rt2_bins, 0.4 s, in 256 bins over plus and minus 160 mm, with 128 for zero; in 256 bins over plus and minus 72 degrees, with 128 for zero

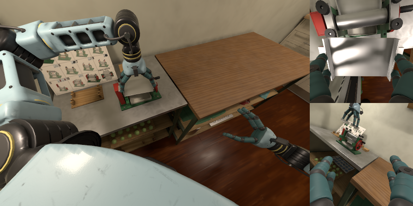R 421 -229 135, 26 97 -1, 86 -23 45, 112, tips 18 -65 131, 19 65 131, -19 65 131, -19 -65 131. L 390 225 221, 0 1 -100, 60 -80 -1, 112, tips 19 70 127, 19 -72 127, -19 -72 127, -19 71 128. Base. Head 23 56. Camera 118 27 561, 51 22 -83, 39 -92 0

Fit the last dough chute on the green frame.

0 128 128 128 128 128 128 0 128 128 128 128 128 128 128 128 128 128 128 128 135 130 86 128 129 136 1 128 128 128 128 128 128 128 128 128 128 128 128 128 128 128 128 128
